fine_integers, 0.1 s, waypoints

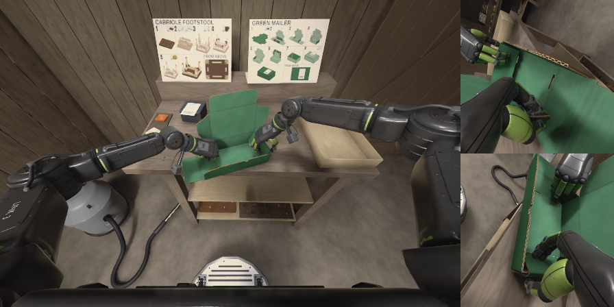R 547 -156 921, 10 -27 -96, 11 96 -25, 38, tips 15 23 124, 23 75 125, 6 78 124, -10 40 62, -21 40 56. L 540 85 879, 43 -1 -90, 4 100 0, 0, tips 13 -33 124, 22 -44 123, 5 -46 122, -10 -44 55, -22 -42 51. Base. Head 0 49. Camera 99 0 1410, 66 0 -75, 0 -100 0
54705,-15638,92144,1494,29945,-3973,3837,1547,2313,12384,2328,7465,12472,585,7835,12428,-1018,3979,6212,-2138,3959,5619,54043,8524,87880,510,26941,-79,0,1349,-3344,12354,2204,-4385,12323,547,-4607,12191,-986,-4403,5533,-2187,-4212,5087,0,0,0,-15,8508

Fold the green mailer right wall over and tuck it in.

55447,-15293,91269,-3016,30897,-1624,3852,1530,2301,12394,2330,7482,12461,574,7801,12431,-1016,4076,5966,-2148,4060,5381,53899,8695,86828,652,27125,-141,0,2067,-7371,10179,1656,-2809,11441,463,-3375,11351,-1008,-4360,5648,-2122,-4137,5086,-3,-9,-8,37,8378
